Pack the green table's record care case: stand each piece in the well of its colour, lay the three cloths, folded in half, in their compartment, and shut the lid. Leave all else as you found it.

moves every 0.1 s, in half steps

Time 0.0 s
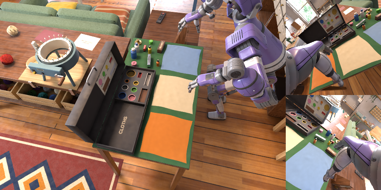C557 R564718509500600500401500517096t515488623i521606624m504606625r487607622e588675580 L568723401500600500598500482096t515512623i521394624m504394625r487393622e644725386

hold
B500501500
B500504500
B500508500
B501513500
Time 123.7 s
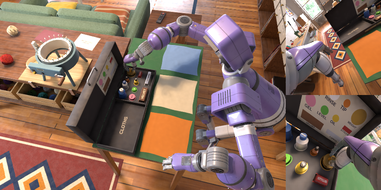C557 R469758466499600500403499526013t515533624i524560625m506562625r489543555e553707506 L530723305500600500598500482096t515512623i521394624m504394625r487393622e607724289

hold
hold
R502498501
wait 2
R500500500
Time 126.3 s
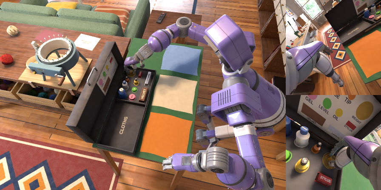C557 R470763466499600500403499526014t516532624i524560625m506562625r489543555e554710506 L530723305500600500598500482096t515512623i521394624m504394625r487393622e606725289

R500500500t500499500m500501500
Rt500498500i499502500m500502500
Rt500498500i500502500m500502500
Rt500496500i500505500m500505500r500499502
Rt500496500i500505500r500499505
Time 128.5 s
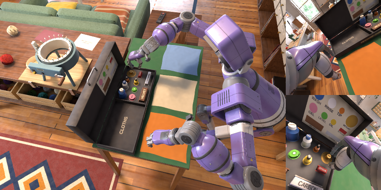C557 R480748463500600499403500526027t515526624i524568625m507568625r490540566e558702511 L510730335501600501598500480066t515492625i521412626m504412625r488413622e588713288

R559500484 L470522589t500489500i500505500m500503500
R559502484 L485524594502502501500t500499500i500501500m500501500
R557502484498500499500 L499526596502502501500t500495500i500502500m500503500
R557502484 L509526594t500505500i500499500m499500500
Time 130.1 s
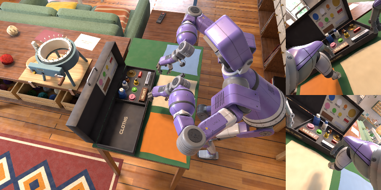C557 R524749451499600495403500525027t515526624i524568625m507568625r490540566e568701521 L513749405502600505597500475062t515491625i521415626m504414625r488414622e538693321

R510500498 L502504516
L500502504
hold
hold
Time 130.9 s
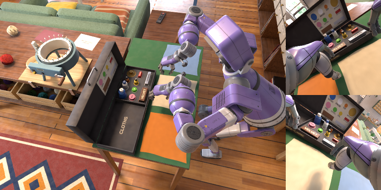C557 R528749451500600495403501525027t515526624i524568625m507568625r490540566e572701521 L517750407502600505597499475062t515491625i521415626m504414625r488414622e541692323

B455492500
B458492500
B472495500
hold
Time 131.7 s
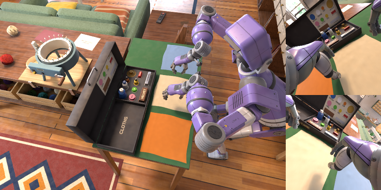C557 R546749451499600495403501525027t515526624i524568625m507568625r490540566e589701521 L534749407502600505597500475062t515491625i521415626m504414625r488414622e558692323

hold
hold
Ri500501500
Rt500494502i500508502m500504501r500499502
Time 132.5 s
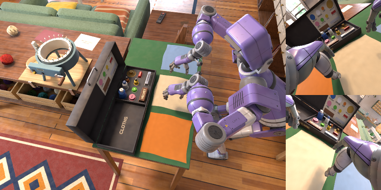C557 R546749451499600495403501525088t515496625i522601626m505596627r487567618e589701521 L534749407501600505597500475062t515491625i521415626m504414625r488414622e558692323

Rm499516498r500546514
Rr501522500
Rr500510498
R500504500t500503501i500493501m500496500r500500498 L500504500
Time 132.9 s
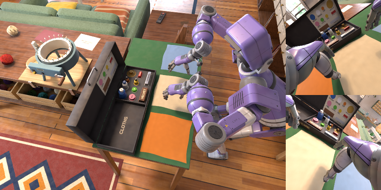C557 R546749451499600495403501525096t515488623i521605624m504606625r488604622e589701521 L534749407501600505597500475062t515491625i521415626m504414625r488414622e558692323

R500512500t500509502i500487501m500490500r500492499 L500512500
R500524500t500514502i500486501m500489500r500489500 L500524500
R499532502t500514501i500488500m500489500r500488500 L499532502
R499538502t500510500i500495500m500488500r500495500 L499536502
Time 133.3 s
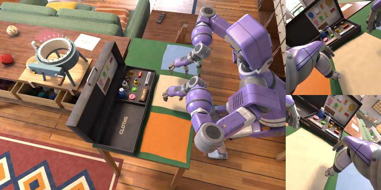C557 R546754451499600495403501525074t515502625i521589626m504593625r488591622e589704521 L534755407501600505597500475062t515491625i521415626m504414625r488414622e557694323

R499540502501500498500t500507499i500496500m500495500r500495500 L499538502498500499500
R500540500t500502500i500498500m500495500r500496500 L499538502
R498540499t500502500 L499540502
R500538500t500503500i500498500m500497500 L499538502501500498500
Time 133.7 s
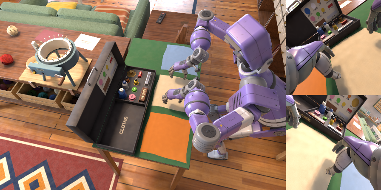C557 R546763451500600495403501525065t515507625i521586626m504587626r488586622e588709521 L534763408502600504597499475062t515491625i521415626m504414625r488414622e555698325

R499534502t500498500i500500499m500499500 L500536500e496526500
R499530502t500501500i500499500m500499500 L499530502
R499526502i500501500 L500526500
R500522500i500500501 L500520500
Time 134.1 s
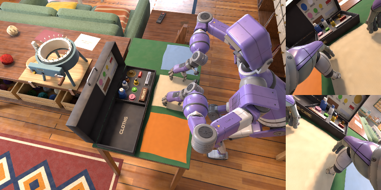C557 R545769451500600495403501525063t515508625i521586625m504585626r488586622e588712521 L534769408503600504597498475062t515491625i521415626m504414625r488414622e554702325

R500516500 L500516500
R500512500501500498500i500499500 L500510500
hold
L500502500
hold
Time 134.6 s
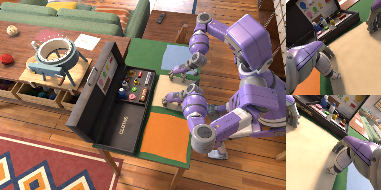C557 R545771451501600496403502525062t515508625i521585625m504585625r488586622e588714521 L534771408503600504597498475062t515491625i521415626m504414625r488414622e554703326

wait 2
R500504500m500501500 L500502500
R500506500 L500506500
R500508500 L500508500
Rm500501500 L500508500
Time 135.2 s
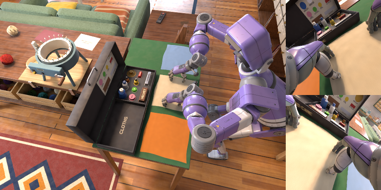C557 R545771451500600496403501525062t515508625i521585625m504585625r488586622e588714521 L534771408502600504597499475062t515491625i521415626m504415625r488414622e554704326

hold
hold
Rm500501501 L502506501499500497500m500499501
hold
Ri500501500m500502502
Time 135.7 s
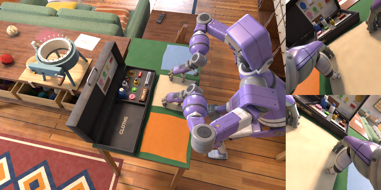C557 R545771451500600496403501525062t515508625i521586625m504584625r488586622e588714521 L534771408502600504597499475062t515491625i521415626m504415625r488414622e553704326

R500508500
hold
Lm500499502
hold
Lm501499502
R503508499499500497500m500504502
R503508499500500500500 L500508500500500500500m501498501
R502508501501500503500 L502508501501500503500
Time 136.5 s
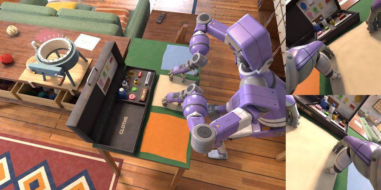C557 R545771451499600496403500525063t515508625i521586625m504585626r488586622e587714520 L534771408501600504597500475062t515492625i521415626m504415626r488414622e553704326

R500506500500500504500 L502506501501500503500
R500508500 L502506501501500503500
R500508500499500502500m500503500 L500506500501500503500m500498500
Lt501501500
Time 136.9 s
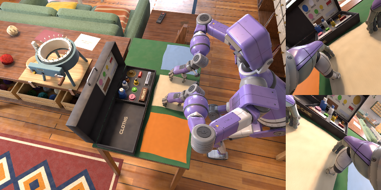C557 R545771451496600496403497525064t514507625i521586625m504586627r488586622e588715520 L534771408498600505597503475062t514491625i521415626m505413626r488414622e553704326

Rt501500500m500502499 Lm500501499
R502506501t501504500i500498500m500497499r500495500
Rt501510500i500495500m500495499
R500506500t501515499i500492500m500493499r500495500
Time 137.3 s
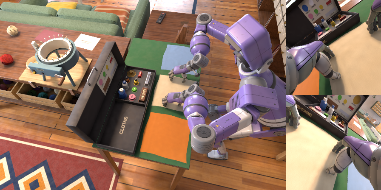C557 R546771451496600496403497525062t515508625i521584625m504586626r488582622e588715521 L534771408498600505597503475062t514491624i521415626m504414625r488414622e553704326

Rt501500500i500501500m500500499r500504500
Rt500498500i500504500m500502500 Lt501502500
Rt500494500
Rt500495500 Lt502502500
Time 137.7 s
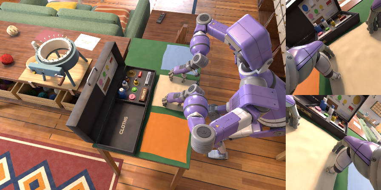C557 R545771451496600496403497525059t515511624i521585626m504585625r488586622e588715521 L534771408498600505597503475062t514492624i521415626m505414625r488414622e553704326

Rt500495500 L501506498500500500500
R502506501501500498500t500494500 L501506498499500497500
R502508501500500496500
Rt500494500 L502504501501500498500
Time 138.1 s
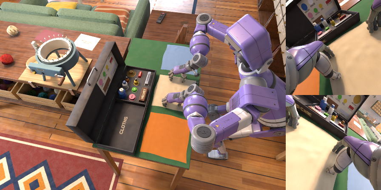C557 R545771451497600496403498525060t515510624i521585625m504585625r488586622e588715521 L534771408500600504597501475062t515492624i521415626m505414625r488414622e553704326

R503506499t500494500 L502504501m499500500
Rt500495500
Lt499500500
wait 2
Rt500502500i500496500m500496500r500496500 Lt500496500i500502500m500504501r500504500
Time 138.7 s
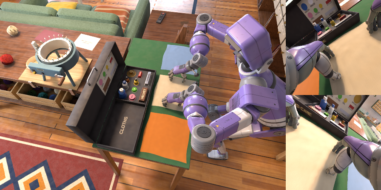C557 R545771451498600496403499526063t515507624i521585625m504586625r488586622e588715521 L534771408500600505597501475063t515493624i521415626m504414625r488414622e553704326

Rt500504500i500495500m500495500r500495500 L500506500t500495500i500504499m500505500r500505500
R503508499r500495500 Lr500505500
Rt500505500i500495500m500495500r500495500 Lt500495500i500505500m500505500r500505500
Rt500505500i500495500m500495500r500495500 Li500505500m500505500r500505500
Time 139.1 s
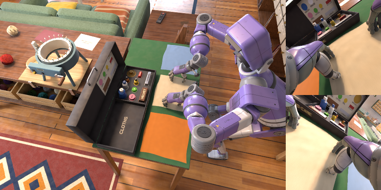C557 R545771451498600496403499525057t515509624i521579626m504582625r488580622e588715520 L534771408500600505597501475057t515490624i521420625m504417625r488420622e553704326

R500506500t500505500i500495500r500495500 Lt500495500i500505500m500505500r500505500
Ri500495500m500495500r500495500 Lt500495500i500505500r500505500
Rt500505500i500495500m500495500r500495500 Li500504500m500505500r500505500
R500508500t500506500i500495500m500495500r500495500 Lt500495500i500504500m500505500r500505500
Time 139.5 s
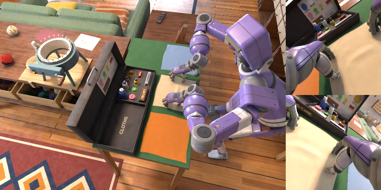C557 R545771451498600496403499525051t515510624i521573626m504578625r488574622e588715520 L534771408500600505597501475051t515489624i521426625m504420625r488426622e553704326

Ri500495500m500495500r500495500 Lt500495500i500504500r500505500
Ri500494500m500495500r500495500 Lt500494500i500504500m500505500r500505500
R500506500t500506500i500494500m500495500r500495500 Li500504500m500505500r500505500
Rt500507500i500494500m500495500r500495500 Lt500494500i500504500r500505500
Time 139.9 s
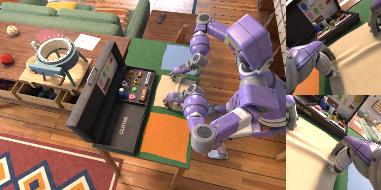C557 R545771451498600496403499525044t515512624i521566626m504574625r488568622e588715520 L534771408500600505597501475045t515487624i521430625m504425625r488432622e553704326

Ri500494500m500495500r500495500 Lt500494500i500504500m500505500r500505500
Rt500507500i500494500m500495500r500495500 Lt500494500i500504500r500505500
Rt500507500i500494500m500495500r500495500 Lt500493500i500504500m500505500r500505500
R499508502t500507500i500494500m500495500r500495500 Li500504500m500504500r500505500
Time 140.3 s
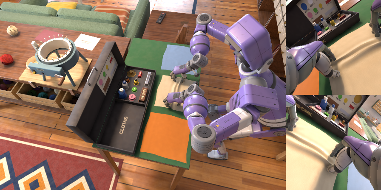C557 R546771451498600496403499525036t515513625i521559626m504569625r488562622e588715520 L534771408501600505597501475039t515486625i521435625m504429625r488438622e553704326

Rt500508500i500494500m500495500r500495500 Lt500497499i500504500m500504500r500505500
Rt500504500i500494500m500495500r500495500 L498506499i500504500m500504500r500505500
R499506502i500493499m500495500r500495500 Li500505500m500504500r500505500
Ri500493499m500495500r500495500 Lt500499500i500505500m500504500r500505500
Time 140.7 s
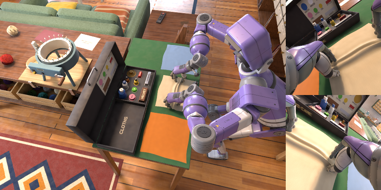C557 R546771451498600496403499525029t515514625i521552626m504564625r488555622e588715521 L534771408500600505597501475033t515485624i521440625m504433625r488444622e553704326

Ri500494499m500495500r500495500 Li500505500m500504500r500505500
R500506500i500496499m500495500r500495500 Li500505500m500504501r500506500
Rm500495500r500495500 Li500506500m500504501r500506500
Rm500495500r500495500 L501508498i500506499m500504500
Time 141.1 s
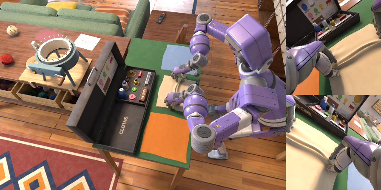C557 R545771451498600496403499525024t515514625i521547625m504559625r488550622e588715521 L534771408500600505597501475028t515484624i521445626m504437625r488451622e553704326

R500508500m500495500 L503508499i500506499m500505500
Rm500495500 Li500506499m500501500
Rm500495500 Lm500499500
R500506500m500495500 L500506500i500504499r500501500
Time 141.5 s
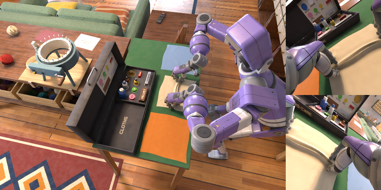C557 R545771451498600496403499525021t515514625i521547624m504553625r488547622e588715520 L534771408500600505597501475023t515483624i521451625m504439625r488452622e553704326

Rm500495500 Lt501486498i499504498m500503499r500497500
Rm500495500 L500506500t502473494i499510495m500507498
Rt500507500 Lt504460487i498516491m500510496
R502508501t502526496i499492497m500497498 Lt503467488i498516492m500510497r500501500
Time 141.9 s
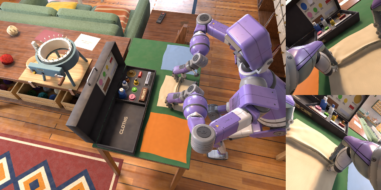C557 R545771451498600496403499525017t515516625i521547624m504548625r488547622e588715520 L534772408500600505597501475002t515468622i521455623m504447622r488450622e553704326

Rt503539489i498484492m501494495 Lt503472489i498516492m501508498r500503500
R499506502t505546483i497481489m501490494 L498504499t504472489i497518491m501506499
Rt504535485i498485491 L498506499t504471487m501507498
Rm500494498 Lt504470487i497519490m500508498
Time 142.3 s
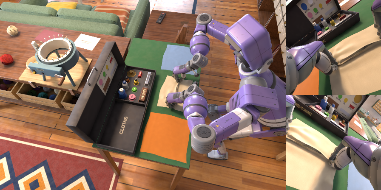C557 R546771451498600496403499525000t515531623i521544623m505543622r488547622e588715521 L534772408500600505597501475000t515466622i521455624m505451622r488453622e553704326

R500506500 Lt504469486m500508498
Rt504533485m500494497 Lt504468486
R500508500 Lm500506498
Lt504468485m500506497
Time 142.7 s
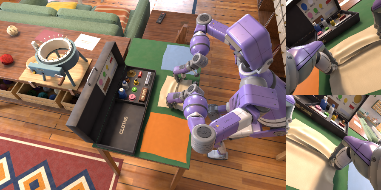C557 R546771451498600496403499525000t515532623i521544623m504542622r488547622e588715521 L534771408500600505597501475000t515465623i521454624m504454623r488453622e553704326

Rt504534485m501495498 L501506498t504468485
Lt504467485m501506497
R499506502
Rm501494497
Lm502506497
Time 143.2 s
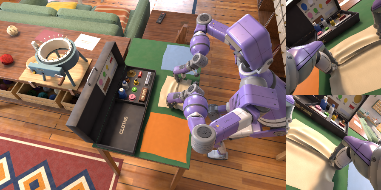C557 R546771451498600496403499525000t516532623i521545624m504542623r488547622e588715521 L534771408500600505597501475000t515464623i521454624m503455623r488454621e553704326

Lm502507497
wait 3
R498508499 Lt504467484
hold
L498506499
R499506502
hold
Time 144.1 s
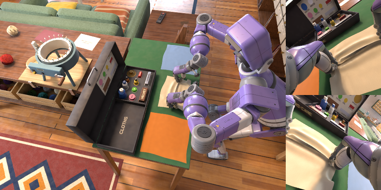C557 R546771451498600496403499525000t516532623i521545624m504542623r488547622e588715521 L534771408500600505597501475000t515464623i521453624m503455623r488454622e553704326

hold
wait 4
L500508500
hold
hold
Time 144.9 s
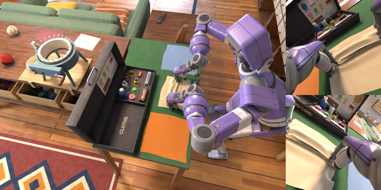C557 R546771451498600496403499525000t516532623i521545624m504542623r488547622e588715521 L534771408500600505597501475000t515464623i521453624m503455623r488454622e553704326

R498502499 L498502499
R498496499 L498496499
R500488500 L498488499
R500480500 L500480500
